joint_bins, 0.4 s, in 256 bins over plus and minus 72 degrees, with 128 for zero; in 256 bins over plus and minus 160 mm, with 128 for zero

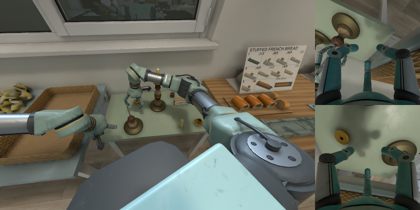R joints 70 27 -69 80 -144 108 54, 596 -141 794, 10 11 -99, -77 64 -1, 74, tips 0 -45 147, 39 23 147, -39 23 147. L joints 102 27 -114 129 -143 76 -150, 455 56 851, 40 -19 -90, -41 84 -36, 50, tips 0 33 147, 29 -17 147, -29 -16 147. Torso joints 284. Base. Head -29 48. Camera 96 -38 1318, 58 -32 -74, -48 -88 0

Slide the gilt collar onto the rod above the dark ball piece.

137 110 123 72 133 125 115 133 128 128 128 128 128 128 128 128 128 128 128 128 128 128 128 128 90 128 128 128 128 128 128 128 128 128 128 128 128 128 128 128
